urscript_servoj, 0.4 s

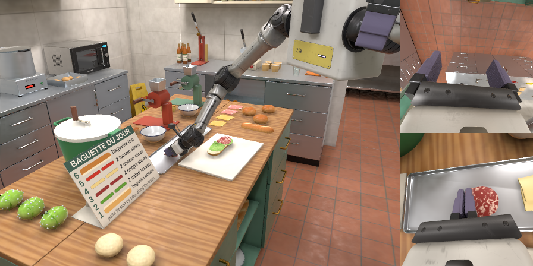R joints 33 35 -78 62 -12 -59 -62, 532 -400 33, 60 -55 -59, -66 -75 2, 2. L joints 13 106 7 107 -66 96 -32, 374 504 663, 13 -9 -99, -78 -63 -5, 94. Torso joints 672. Base. Camera 815 902 732, -30 -86 -41, -94 33 -1
servoj([0.5682, 0.6060, -1.3648, 1.0807, -0.2070, -1.0348, -1.0797]) # right
rq_move(249) # right
servoj([0.2254, 1.8516, 0.1306, 1.8682, -1.1505, 1.6676, -0.5578]) # left
rq_move(0) # left
set_torso([0.672])
set_base([0.000, 0.000, 0.0000])

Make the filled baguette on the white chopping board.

servoj([0.5895, 0.8103, -1.3617, 1.4705, -0.1287, -1.2146, -1.1355]) # right
rq_move(255) # right
servoj([0.2275, 1.8493, 0.1284, 1.8701, -1.1523, 1.6679, -0.5567]) # left
set_torso([0.673])
set_base([0.000, 0.000, -0.0003])
